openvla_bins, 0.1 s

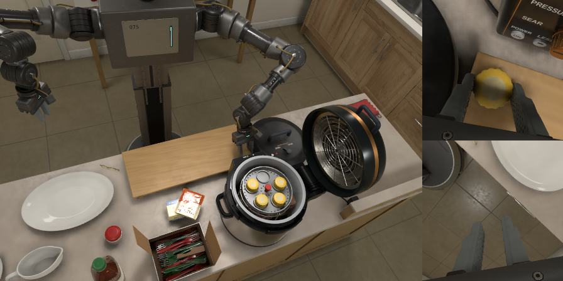R -598 -90 1076, -10 56 82, -23 79 -57, 22. L 162 59 1396, 11 83 54, -89 32 -32, 45. Base. Camera 1245, 10 -56 -82

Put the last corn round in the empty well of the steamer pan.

128 128 128 128 128 128 52 128 128 128 128 128 128 96 128 128 128
